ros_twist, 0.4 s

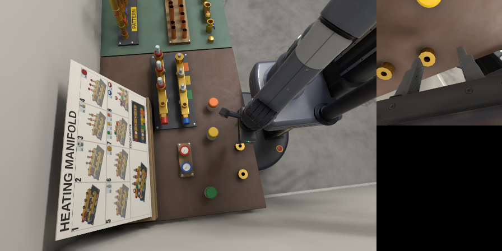R 277 187 88, 0 -1 -100, -15 -99 1, 54. Base. Camera 507 369 801, -6 -31 -95, -99 12 3

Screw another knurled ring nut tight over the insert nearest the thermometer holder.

twist: {linear: {x: -0.037, y: 0.072, z: -0.084}, angular: {x: 0.00, y: 0.01, z: 0.26}}
gripper: {position: 0.054}
cmd_vel: {linear: {x: 0.000, y: 0.000}, angular: {z: 0.000}}
